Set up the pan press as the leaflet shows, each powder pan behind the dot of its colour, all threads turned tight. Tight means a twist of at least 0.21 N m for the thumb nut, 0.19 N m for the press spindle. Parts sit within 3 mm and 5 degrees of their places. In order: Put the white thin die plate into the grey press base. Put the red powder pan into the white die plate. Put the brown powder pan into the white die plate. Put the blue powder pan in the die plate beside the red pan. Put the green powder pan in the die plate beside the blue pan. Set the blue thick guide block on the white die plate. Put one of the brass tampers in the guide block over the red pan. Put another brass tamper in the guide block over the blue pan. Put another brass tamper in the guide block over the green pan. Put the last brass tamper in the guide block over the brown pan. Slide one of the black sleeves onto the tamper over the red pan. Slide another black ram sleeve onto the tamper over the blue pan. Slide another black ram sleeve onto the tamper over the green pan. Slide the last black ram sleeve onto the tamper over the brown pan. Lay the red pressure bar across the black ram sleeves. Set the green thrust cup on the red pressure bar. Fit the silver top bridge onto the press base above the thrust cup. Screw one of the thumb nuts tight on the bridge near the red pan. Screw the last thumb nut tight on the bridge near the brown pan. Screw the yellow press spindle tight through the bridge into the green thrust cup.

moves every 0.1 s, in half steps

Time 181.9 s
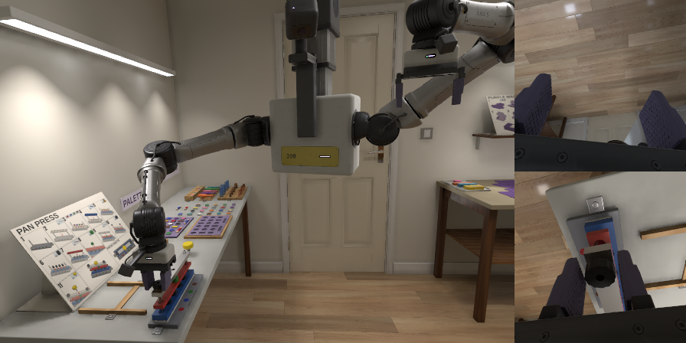C511 R427611426500600500400500502037e413532500 L590500408500600500411500545094e663459445

R500498500500384500500
R500500500500386500500e500494500
R500502500500386500500
R500500500498384499500
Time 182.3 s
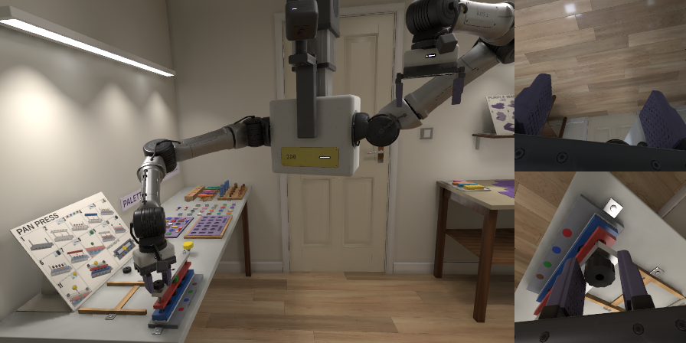C511 R427610426500600500431500427037e413531499 L590500408500600500411500545094e663459445

R500500500500386500500e500496500
R500500500500386500500
R501498498500384500500
R500500500500384500500e501494498
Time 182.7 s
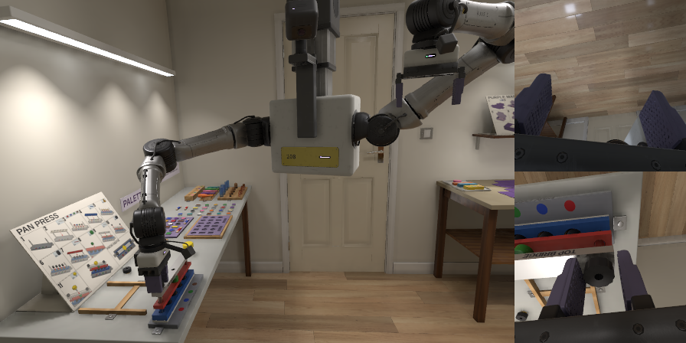C511 R427610426500600500498500400037e413531499 L590500408500600500411500545094e663459445

R499500502500386500500
R500500500498386499500
R500500500500386500500e499498502
R500500500500384500500
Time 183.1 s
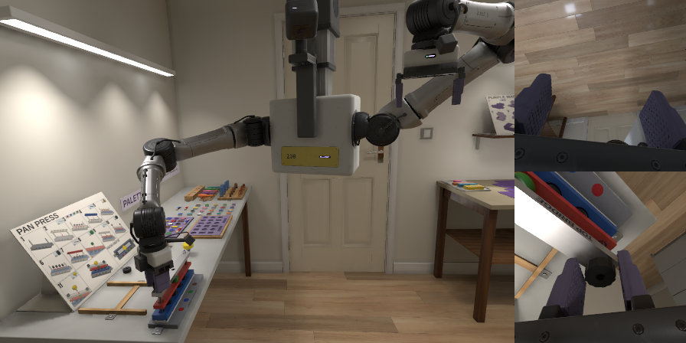C511 R427611426500600500573500431037e413530499 L590500408500600500411500545094e663458445

R501498498500384500500e501494498
R500500500500394500500
R500500500500432500500
R500502500500474500500
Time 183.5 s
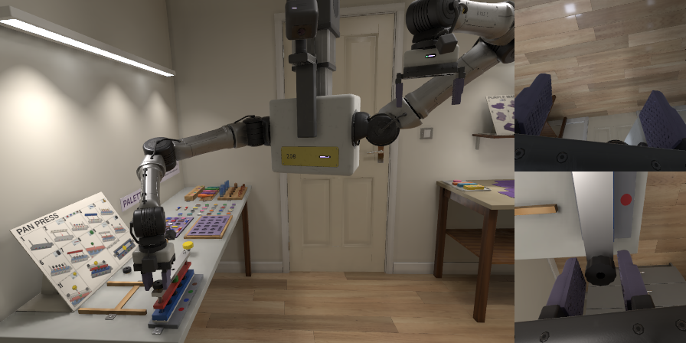C511 R427610426500600500600500505037e413530499 L590500408500600500411500545094e663458445

hold
R500500500
R500500500500500500484
hold
hold
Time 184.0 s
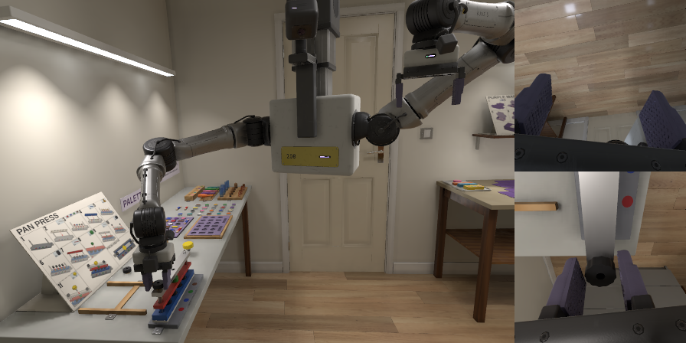C511 R427610426500600500600500508033e413530499 L590500408500600500411500545094e663458445

hold
hold
hold
R500500500500508500500
